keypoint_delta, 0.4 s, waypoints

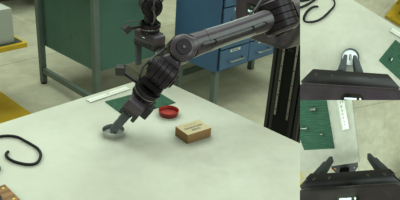R 11 615 1554, 0 100 0, -59 0 80, 110. L -74 642 1186, -56 82 15, 25 0 97, 18. Camera 670, 1 43 90, 100 -2 0

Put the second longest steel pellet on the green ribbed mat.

R500500500501500500501500500 L493509502500499500500499500
